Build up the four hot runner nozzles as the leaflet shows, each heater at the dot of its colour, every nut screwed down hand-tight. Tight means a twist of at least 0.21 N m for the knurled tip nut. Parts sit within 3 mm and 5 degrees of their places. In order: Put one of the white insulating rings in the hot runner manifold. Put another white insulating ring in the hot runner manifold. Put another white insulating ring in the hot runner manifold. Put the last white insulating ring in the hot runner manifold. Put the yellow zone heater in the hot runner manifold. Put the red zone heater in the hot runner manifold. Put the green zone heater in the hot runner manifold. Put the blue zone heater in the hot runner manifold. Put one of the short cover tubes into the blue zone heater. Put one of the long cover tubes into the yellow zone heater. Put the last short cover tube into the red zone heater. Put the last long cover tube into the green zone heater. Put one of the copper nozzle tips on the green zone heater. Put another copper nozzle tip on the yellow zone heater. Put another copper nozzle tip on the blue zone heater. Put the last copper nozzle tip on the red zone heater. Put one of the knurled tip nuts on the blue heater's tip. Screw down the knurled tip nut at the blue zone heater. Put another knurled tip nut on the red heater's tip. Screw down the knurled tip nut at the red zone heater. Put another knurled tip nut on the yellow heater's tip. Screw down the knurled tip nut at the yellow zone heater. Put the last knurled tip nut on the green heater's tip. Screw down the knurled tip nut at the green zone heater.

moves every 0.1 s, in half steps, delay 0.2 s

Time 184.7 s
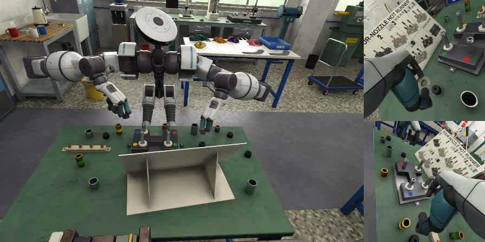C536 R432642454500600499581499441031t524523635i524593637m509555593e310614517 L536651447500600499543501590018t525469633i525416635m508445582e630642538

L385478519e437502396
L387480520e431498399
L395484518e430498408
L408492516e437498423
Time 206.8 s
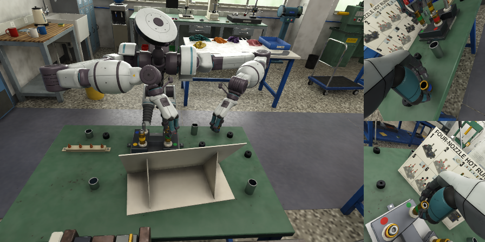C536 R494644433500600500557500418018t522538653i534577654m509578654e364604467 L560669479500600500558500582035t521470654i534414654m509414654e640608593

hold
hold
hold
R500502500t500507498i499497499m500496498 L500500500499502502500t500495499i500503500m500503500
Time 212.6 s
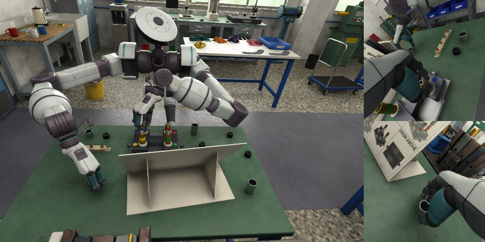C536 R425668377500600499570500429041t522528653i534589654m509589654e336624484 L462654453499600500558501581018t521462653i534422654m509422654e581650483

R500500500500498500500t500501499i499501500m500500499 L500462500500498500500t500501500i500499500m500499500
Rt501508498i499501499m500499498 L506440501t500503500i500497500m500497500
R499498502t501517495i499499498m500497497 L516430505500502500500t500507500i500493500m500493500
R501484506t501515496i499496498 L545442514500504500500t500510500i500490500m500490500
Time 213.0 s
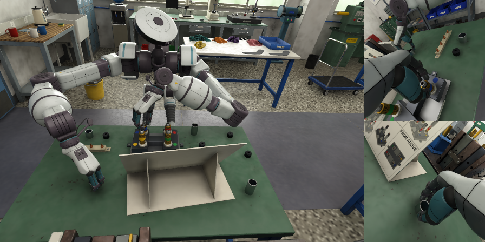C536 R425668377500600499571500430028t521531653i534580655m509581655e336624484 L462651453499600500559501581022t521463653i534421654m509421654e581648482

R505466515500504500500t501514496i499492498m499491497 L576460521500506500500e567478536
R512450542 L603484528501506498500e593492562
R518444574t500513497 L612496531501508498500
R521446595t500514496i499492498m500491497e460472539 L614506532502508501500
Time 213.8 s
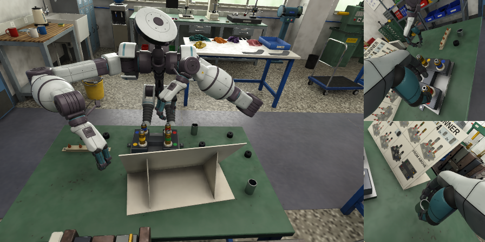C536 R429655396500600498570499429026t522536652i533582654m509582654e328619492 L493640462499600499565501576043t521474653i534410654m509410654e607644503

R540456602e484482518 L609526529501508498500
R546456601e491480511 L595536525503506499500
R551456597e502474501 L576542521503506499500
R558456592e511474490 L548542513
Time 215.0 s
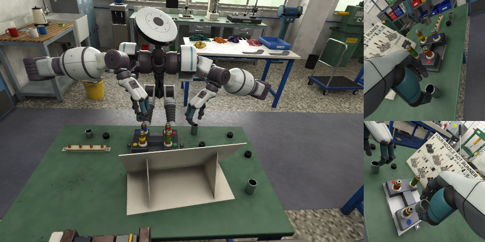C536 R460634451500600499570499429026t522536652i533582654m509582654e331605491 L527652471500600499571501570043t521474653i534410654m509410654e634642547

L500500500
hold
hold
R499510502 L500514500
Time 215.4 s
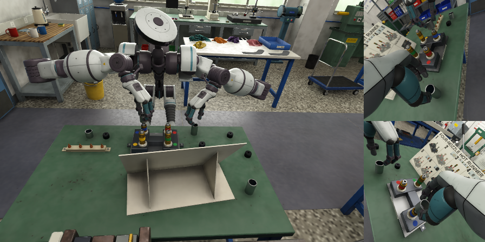C536 R462638453500600499570500429026t522536652i533582654m509582654e332606489 L527652471500600499571501570043t521474653i534410654m509410654e633642547

R499522502 L500530500
R499528502 L500540500
R500528500 L501540498
R500528500t500515496 L500534500
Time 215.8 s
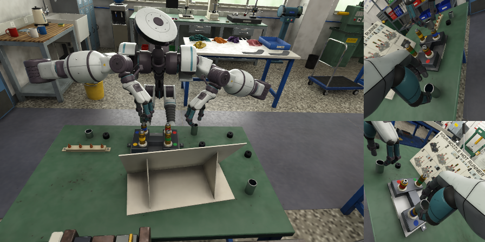C536 R462640453500600499570500429026t522536652i533582654m509582654e331607490 L527655471500600500571500570043t521474653i534410654m509410654e634643549

R498530499 L502524501
R498538499e492512505 L499512502
R499544502 L499504502
R500536500
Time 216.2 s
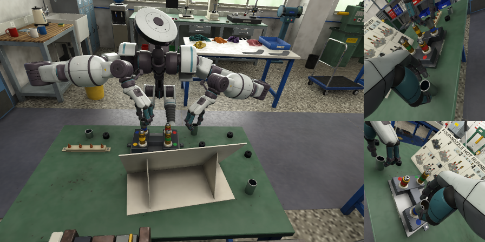C536 R462646453500600499570500429026t521536652i533582654m509582654e331611490 L527662471500600500571501570043t521474653i534410654m509410654e634644551

R500524500
R500512500
hold
hold
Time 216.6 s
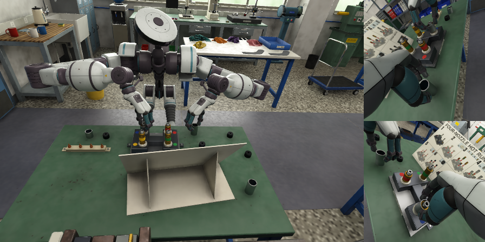C536 R462653453500600499570500429026t521536652i533582654m509582654e330613490 L527662471500600499571501570043t521474653i534410654m509410654e634644552

R500502500t500511497i500495499m500493498 Lt501498500i500501500m500502500
Rt500504499i500498499m500498499 Lt501494500i500504500m500505500
R500502500500498500500t500499500i500501500m500501500 L500500500500498500500t501491500i500508500m500508500
R500498500 Lt500489500i500510500m500510500
R500486500i500501500m500501500 Lt500502500m500503500
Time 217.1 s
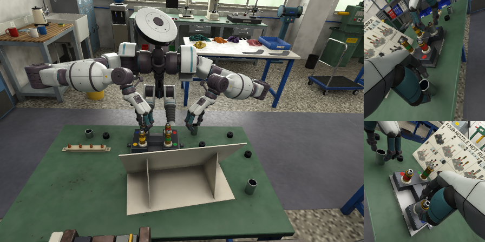C536 R462653453500600499570499429027t521535652i534582654m509582654e330614490 L527662471500600499571501570036t521470653i534413654m509413654e634644552

R500468500500502500500t500499500i500501500m500501500 L501500498500498500500t500498499i499500500m500501499
R497446501t500497500i500503500m500503500 Lt501490497i499502499m500504498
R491436499t500493500i500506500m500506500 L500498500t501486497m500504498
R469448500e478478524 L499482502t501489498
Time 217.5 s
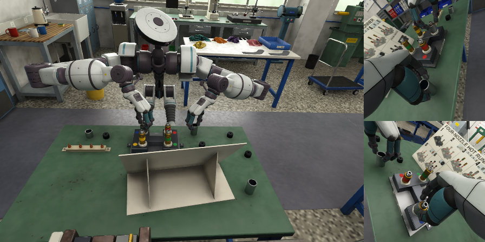C536 R462649453500600499570499429030t521533652i534584654m509584654e330613490 L527662471500600499570501571029t521468653i534418655m509418654e634644552

R442470499t500495501i500503501e456488548 L497462498500502500500t501489498i499505499m499507498
R415494501i500501501e434508572 L486434492t501489498i499507499
R398512501e430520586 L472412485500498500500t501487497i499507498m500508497
R395524499e427526596 L456406473501494498500t501485496i499508498m500508497
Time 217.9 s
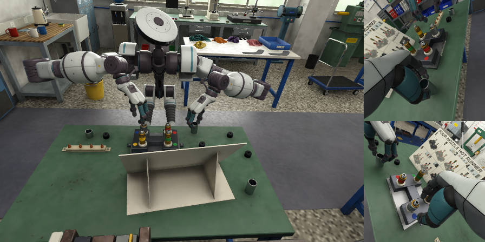C536 R454640453500600499570499429043t521526653i534590654m509590654e326609495 L527658471499600499571501571026t522465653i534417655m509418654e634643550

R396528497e432524599 L441412462501494498500t501483495m500509497
R397534500e441524600 L428426453501494498500
R395534499e447522601 L419436448500494500500
R397532500e454512601 L413444447500494500500
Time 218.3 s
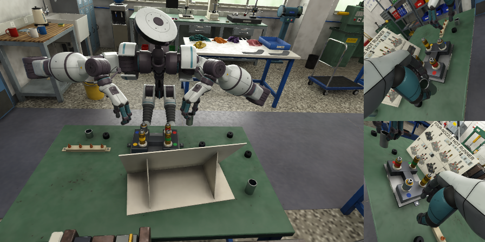C536 R433645453500600499570499429044t521526653i534590655m509590654e312613514 L518640465500600500568500573025t522465653i534418654m509419654e626643530

R397532500 L411454445500494500500
R397532500 L408460443498494499500
R400532499 L407464441498494499500
R409528498 L406466440497494501500
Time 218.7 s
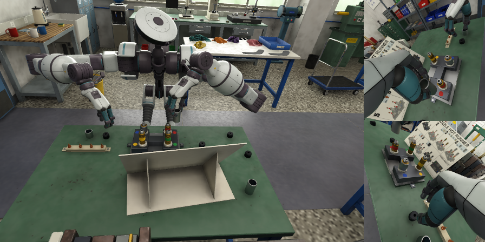C536 R412652453500600499570499429044t521526653i534590655m509590654e302616535 L500629454500600501565500576025t522464653i534418655m509418654e610639505

R425524501 L407468441497494501500
R445516501 L407474441497494501500e415466431
R464510501 L409480442497494501500
R482506498 L418494447
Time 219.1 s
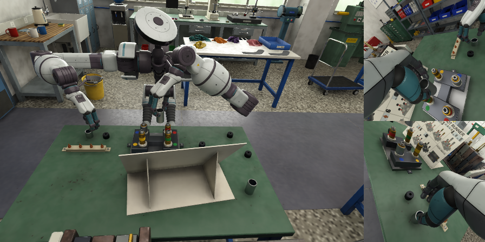C536 R395657453500600499570499429044t521526653i534590655m509590654e298618551 L481623442500600500562500579025t522464653i534418655m509418654e592634486

R494502499 L431508455499496502500
R500500500 L455522470499496502500
L478526486
L496518495
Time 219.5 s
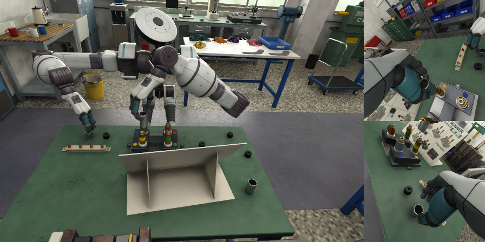C536 R391658453500600499570499429044t521526653i534590655m509590654e297618555 L465622432500600501559499581025t522464653i534418655m509418654e576629476

hold
hold
Lt500484496
hold
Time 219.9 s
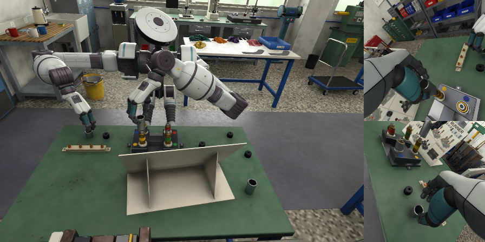C536 R391658453500600499570500429044t521526653i534590655m509590654e297618555 L464625431499600500558500581025t522464653i534418655m509418654e574631475

hold
R500514500 L501510503
R500530500 L501520503
R500540500 L502528501
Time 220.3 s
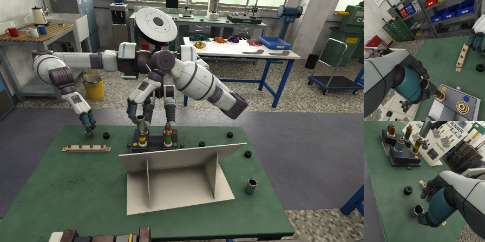C536 R391658453500600499570499429044t521526653i534590655m509590654e297618555 L464625431499600500558501581026t521465653i534418655m509418654e574632475

R500540500 L500526500
R499532502 L500528500
R499524502 L500532500
L502542501
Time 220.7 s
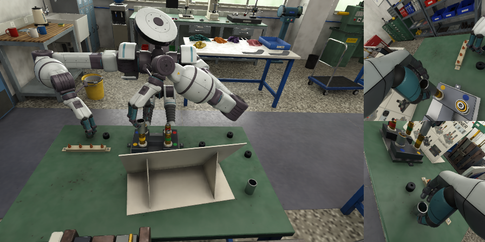C536 R391666453500600499570500429044t521526653i534590655m509590654e297619556 L464631431499600500558501581026t521465653i534418655m509418654e575635476

L502554501e513526513
L500556500
L500548500
L499538502
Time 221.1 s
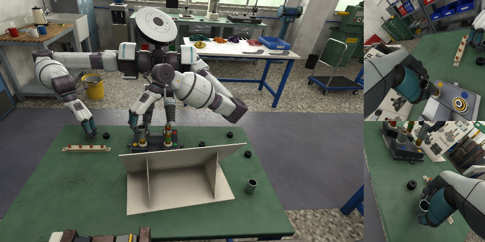C536 R391668453500600499570499429044t521526653i534590655m509590654e297619556 L464640431499600500558500581026t521465653i534418655m509418654e577640478

L500526500
R500500500
hold
hold
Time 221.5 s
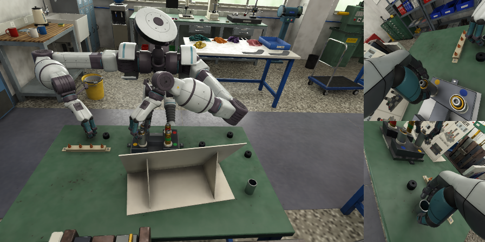C536 R391668453500600499570500429044t521526653i534590655m509590654e297619556 L464647431499600500558501581025t521465653i534418654m509419654e578645480

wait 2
Rt500505500i500496500m500497501 L500502500500498500500t500492498i500504499m500504499
Rt500508500i500492500m500494501 Lt500501500i500501500m500501500
R500500500500498500500t500511500i500490500m500491500 Li500499500m500499500
Rt500511500i500494500m500489500 L500500500
Rt500499500i500499500m500494500 L500484500t500500499i500498500m500499500
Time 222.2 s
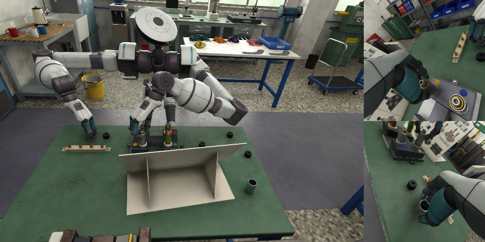C536 R391668453500600499570500429037t521530653i534586655m509587655e297619556 L464647431499600500558501582027t521466653i534418655m509418654e579645480

R500500500500498500500t501504499i499496499m500499499 L502464501t500501500m500499500
R500502500t501512496i499493498m500496497 L504442500t500505500i500495500m500495500
R500500500t501516496i499492498m500496497 L514432499t500507501i500494500m500493500
R502484501500502500500m500495498 L542442500
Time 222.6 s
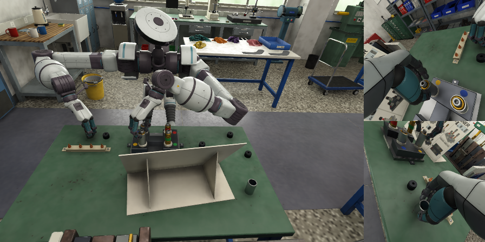C536 R391668453500600499571500430029t521532654i534582655m509581655e297619556 L464644431499600500558501582030t521467652i534416655m509417655e578643479

R510464504500504500500i499491498m500494498 L573462503500498500500e551478527
R536446506t503515497m500493498 L601482504500496500500e575490546
R565438512t503516496i498491498 L613496504500496500500
R588442514t503518495i498490497m499492497 L616508503
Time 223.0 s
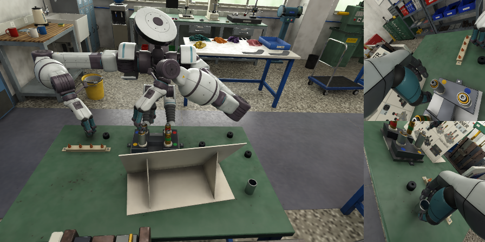C536 R391665453500600499570499429027t520534653i534581655m509582654e297619556 L472633431499600500557501582043t521473653i534410655m509410655e582637481

R598452516t503519495i498489497m499491497e519492420 L613514504501498498500
R605460520e523486413 L614514502501496498500
R607464521 L616514503
R608468522 L615516505502496501500
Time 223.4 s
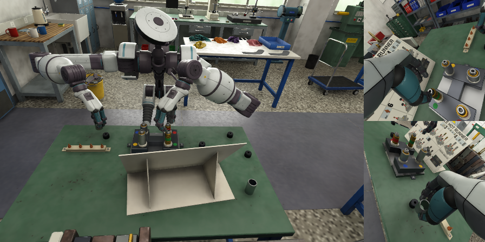C536 R407654456500600499570499429026t520535653i534581655m508581654e299618544 L495634432499600499556501583043t521474653i534410655m509410655e599639493

R610470520 L613514504500496500500
R609470518e553476394 L613516504500496500500e561498580
R609470518e561470394 L613514504501496498500e558494581
R608468515e569468395 L616512503500496500500e555492583
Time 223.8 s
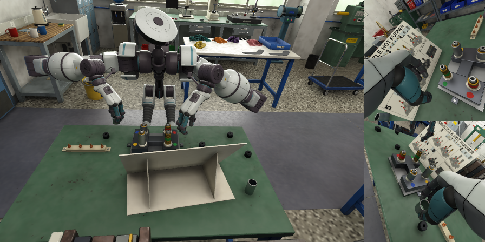C536 R429647460500600499570500429026t520535653i534581655m508581654e307615524 L518637432499600499553501585043t521474653i534410655m509410655e614641509

R609468513e578470393 L616514503500496500500
R610468509e585466397 L616516503500496500500
R608468503e593464402 L615516500500496500500
R609466494e596464409 L613514492500496500500
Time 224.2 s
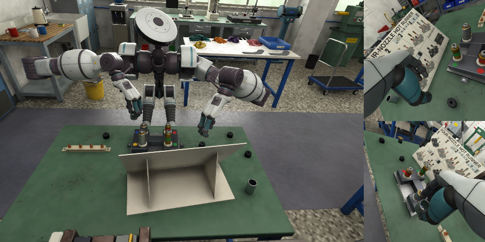C536 R451641463500600499570500429026t520535653i534581655m508581654e321609501 L541639433499600499551501586043t521474653i534410655m509410655e625640526

R607470486e601466416 L610518485501496498500
R605470475e602468426 L605518466500496500500
R596478465e594474438 L595522448500496500500
R580496465 L579518424
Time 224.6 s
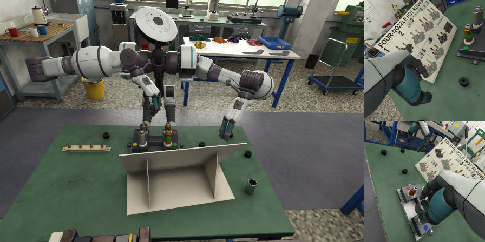C536 R474634463500600500570500429026t520535653i534581655m508581654e341601482 L564642432500600499549501587043t521474653i534410655m509410655e632638540

R559520473t504519495m500492497 L558522409499496497500
R532532482 L533520396499496497500
R512530491 L513518388499496497500
R501518498 L499516387498496499500
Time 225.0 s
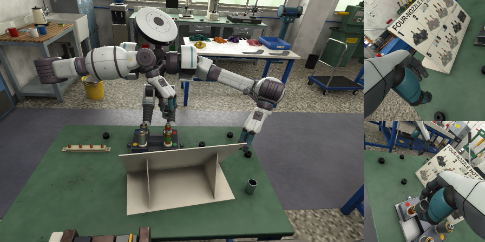C536 R491633457499600500570500429026t520535653i534581655m508581654e357598471 L581646418499600500547501588043t521474653i534410655m509410655e630640536

L492512387498496499500e445500410
R499500502 L490512398
L491510412498496496500
L490508435
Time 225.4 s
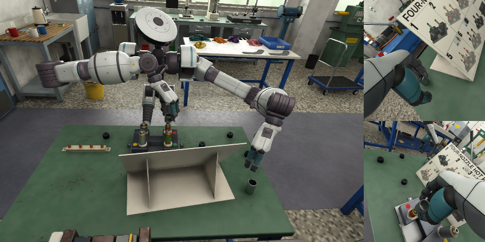C536 R492637455500600499570500429026t521535653i534581655m509581654e359601470 L583650395498600500545500589043t521474653i534410655m509410655e619642517

L493504458
L495502478
hold
R500500500
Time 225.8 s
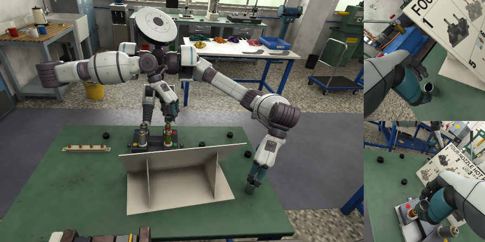C536 R492638455500600499570500429026t521535653i534581655m509581654e359601470 L581652381499600500543500590043t521474653i534410655m509410655e611641505

hold
hold
hold
hold
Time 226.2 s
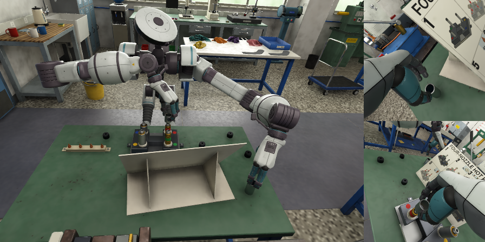C536 R492638455500600499570499429026t521535653i534581655m509581654e359601470 L581652380500600500543501590043t521474653i534410655m509410655e610641505

L498498499
hold
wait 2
R500510500 L500514500
R499522502 L500530500
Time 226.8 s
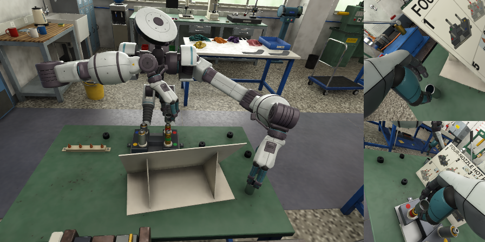C536 R492638455500600499570499429026t521535653i534581655m509581654e359601470 L581652380500600499543501590043t521474653i534410655m509410655e610641505

R500530500 L500542500
R500528500 L500542500
R500526500e496512500 L500532500
R500530500i498488497e497508501 L500522500
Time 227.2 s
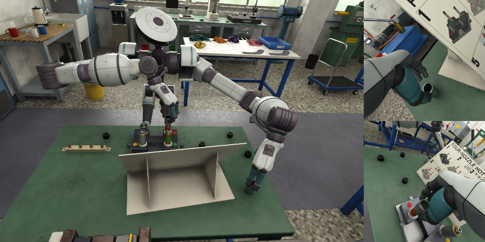C536 R492641455500600499570500429026t521535653i534581655m509581654e358603470 L581656380500600499543501590043t521474653i534410655m509410655e610643506

R500536500 L500512500
R498542499
R498538499
R500526500
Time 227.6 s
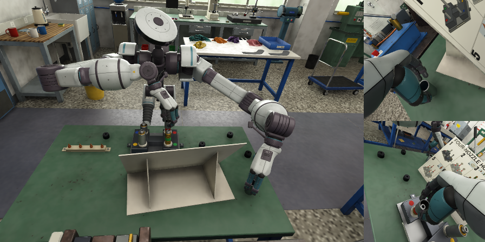C536 R492647455500600499570499429026t521535653i535581655m509581654e358606470 L581661380500600499543501590043t521474653i534410655m509410655e610645507

R500512500
R500504500
hold
hold
